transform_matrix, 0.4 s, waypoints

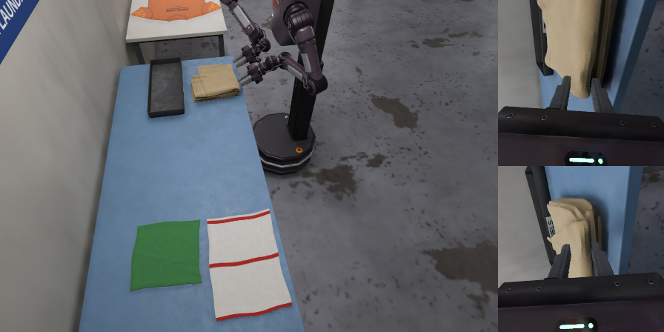R 340 -101 69, 87 -1 -49, -50 0 -87, 31. L 342 92 68, 87 -1 -50, -50 0 -87, 30. Base. Camera 558 1488 1105, -11 -59 -80, -98 19 0
right matrix: -0.007 -0.495 0.869 0.340 -1.000 0.002 -0.008 -0.101 0.002 -0.869 -0.495 0.069; gripper: 0.031
left matrix: -0.005 -0.497 0.868 0.342 -1.000 0.001 -0.005 0.092 0.002 -0.868 -0.497 0.068; gripper: 0.030
base: 0.000 0.000 0.000

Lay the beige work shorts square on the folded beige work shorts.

right matrix: -0.008 -0.505 0.863 0.341 -1.000 0.004 -0.007 -0.101 0.000 -0.863 -0.505 0.115
left matrix: -0.005 -0.497 0.868 0.342 -1.000 0.001 -0.005 0.091 0.002 -0.868 -0.497 0.095
